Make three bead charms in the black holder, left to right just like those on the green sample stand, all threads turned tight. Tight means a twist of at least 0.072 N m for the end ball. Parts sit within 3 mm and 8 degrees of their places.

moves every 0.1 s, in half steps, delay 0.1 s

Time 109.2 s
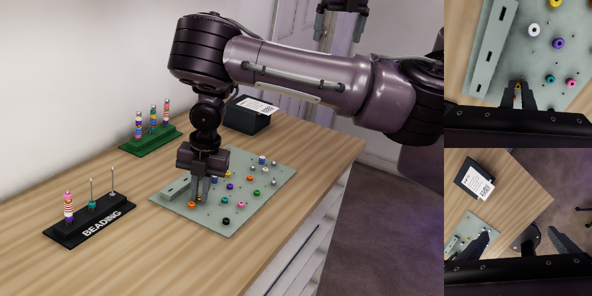C528 R585575562500600500597500524110e650502522 L502650471500600500598500478012e499544405

L431444469500448500500
L415452463500436500500e501488468
L410458459500432500500
L410460459500432500500
L411460460498432501500
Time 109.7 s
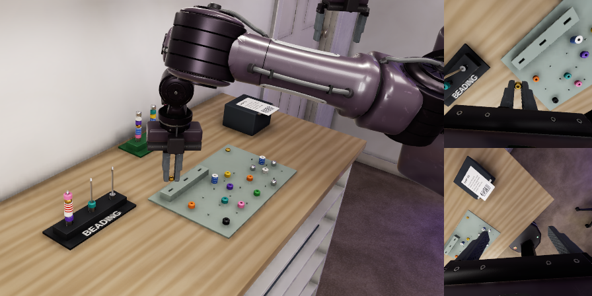C528 R585575562500600500597500524110e650502522 L483635463500600501596500526012e499540394

L411458460498430501500
L412458462500432500500
L415460463500436500500e502488521
L424464464498440501500
L439470473499450503500
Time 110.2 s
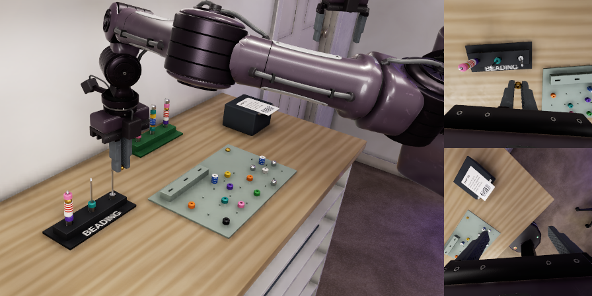C528 R585575562500600500597500524110e650502522 L458624452501600501561499580012e499539393

L458480480499464503500e501488531
L474492486498480501500
L488502493498490501500
hold
L502500499
